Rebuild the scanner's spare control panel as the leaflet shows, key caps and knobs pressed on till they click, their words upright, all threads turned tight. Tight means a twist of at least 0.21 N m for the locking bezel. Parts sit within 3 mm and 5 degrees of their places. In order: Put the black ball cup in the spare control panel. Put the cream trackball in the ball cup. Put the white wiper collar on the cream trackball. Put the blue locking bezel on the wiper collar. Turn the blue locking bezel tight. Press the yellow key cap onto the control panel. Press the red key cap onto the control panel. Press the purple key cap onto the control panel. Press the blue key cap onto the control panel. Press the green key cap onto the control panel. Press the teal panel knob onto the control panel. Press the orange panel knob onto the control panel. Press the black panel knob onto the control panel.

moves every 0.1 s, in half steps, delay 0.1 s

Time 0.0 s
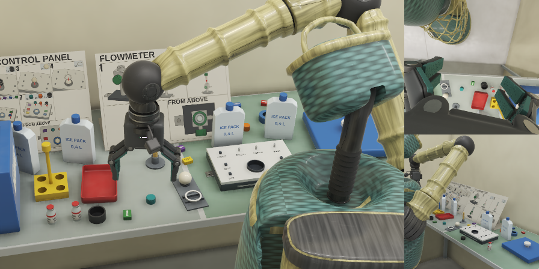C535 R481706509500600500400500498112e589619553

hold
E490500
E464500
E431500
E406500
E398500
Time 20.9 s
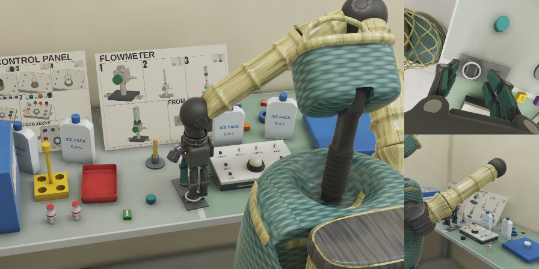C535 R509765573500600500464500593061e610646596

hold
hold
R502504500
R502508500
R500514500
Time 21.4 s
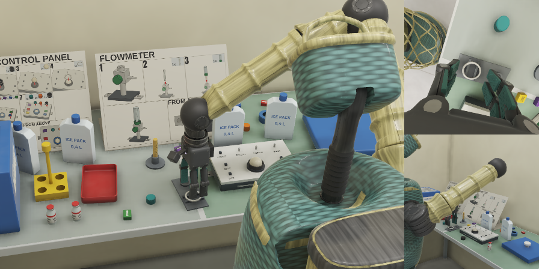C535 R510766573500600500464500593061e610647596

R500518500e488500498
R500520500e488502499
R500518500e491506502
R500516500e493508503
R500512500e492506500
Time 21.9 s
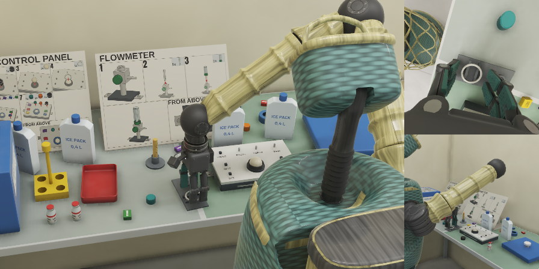C535 R510771573500600500464500593061e608648597

R500508500e496504501
R500506500e498504502
R500504500e498504502
Re498500500
hold
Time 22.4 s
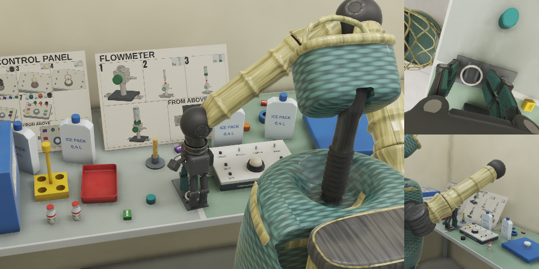C535 R509773573500600500464500593061e607648597

R500500500500500500478
hold
hold
hold
hold
R500500500500500500494
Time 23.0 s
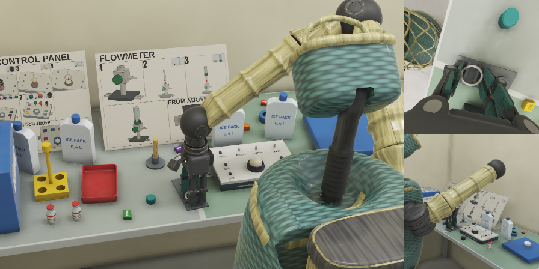C535 R509773573500600500464500593044e607648597

hold
hold
R504478501
R511454506
R538438522500502500500
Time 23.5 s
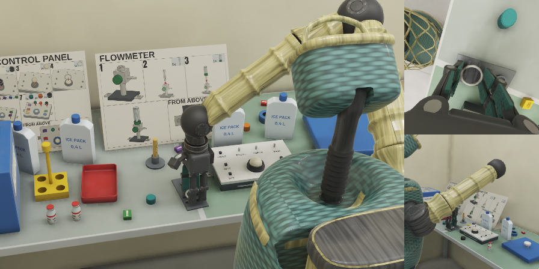C535 R511768574500600500464500593044e610646596

R566440538500504500500
R587450553500506500500
R596460561
R601470564500504498500
R605480565500506498500
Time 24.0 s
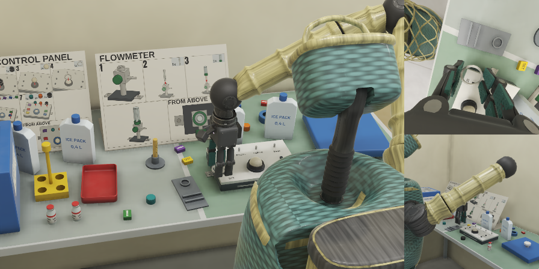C535 R533756588499600500468500595044e640643593

R605490565500506498500
R596496559500504498500
R571508543500504498500
R545516528
R521512515
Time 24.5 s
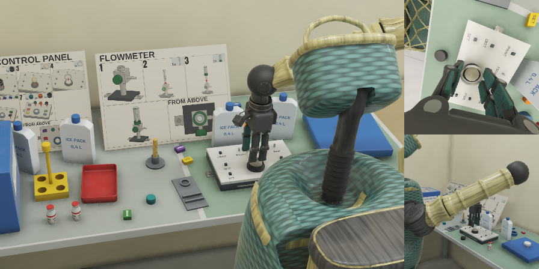C535 R555756601499600500472500596044e663647590

hold
hold
hold
R498512500498500500500
R498522500
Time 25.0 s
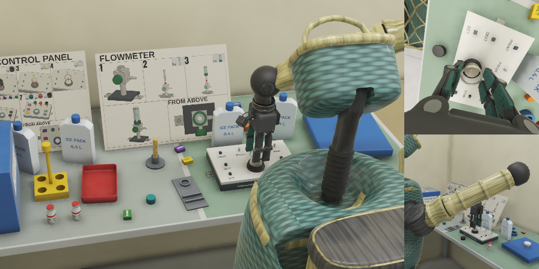C535 R555757602500600500472500596044e664648590

R498526500
R498522500
R498516500
R498510500
hold
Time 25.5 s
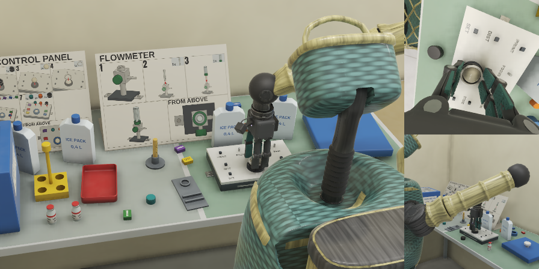C535 R555762602500600499472501596044e662650592

hold
hold
R502500500500500500511
hold
hold
hold
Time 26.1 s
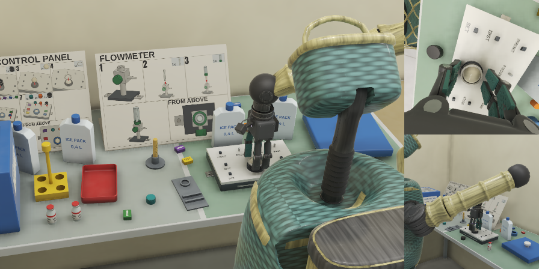C535 R555763602500600499472501596055e662650592

R500486502500502500500
R500464508500504500500
R506438528500514500500
R510422557500528500500
R515416583500536500505
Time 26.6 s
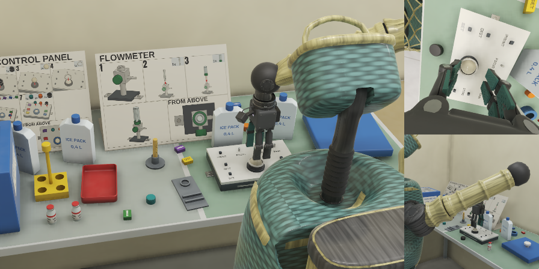C535 R557751608500600499483501599055e666646588

R520418600500540498500
R523426607500540498508
R522432611500538500500
R523440615502538500505
R524450619502540498500
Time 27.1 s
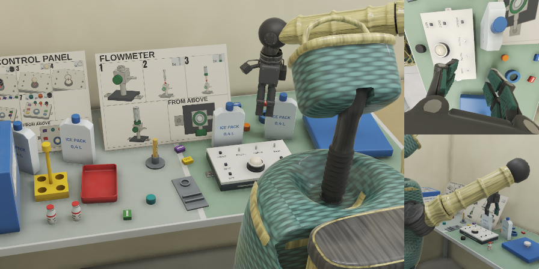C535 R563732637499600499519501598071e667643585

R523462623500540498504
R524476628502542498500
R525502626502544498500
R524530621502548500500
R519568602502544500500
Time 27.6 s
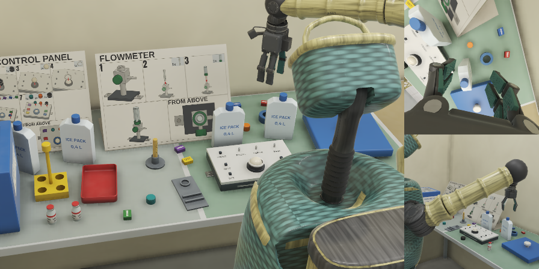C535 R569728670500600499557501582075e657647592

R513602574502532498500
R507620544504518499500
R502626519504508499500
R501610504
R500584500502500500500
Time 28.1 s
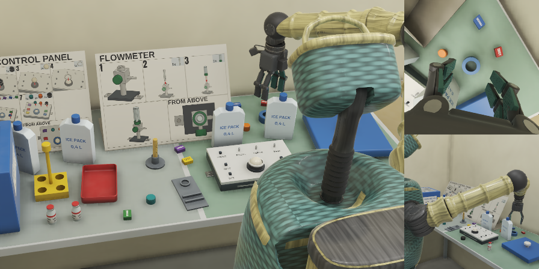C535 R572757681500600500570500572075e651660600

R498552498
R498524498
hold
hold
R503514495
